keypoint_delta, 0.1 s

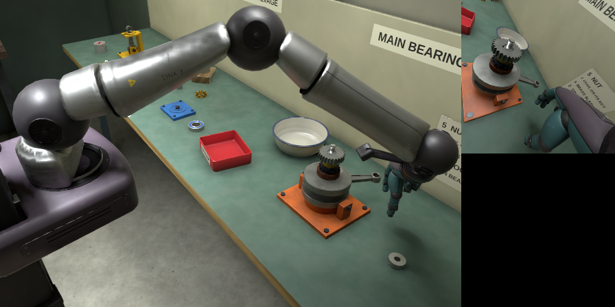R 352 573 625, 0 100 0, 30 0 95, 64, tips 15 8 124, 24 87 126, 7 87 125, -10 40 66, -22 40 59. Base. Camera 692, 0 58 81, 100 1 0

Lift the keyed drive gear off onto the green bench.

R476441523487501501512501501t500498500i500501500m500502500r500500500l500500500 B500500500
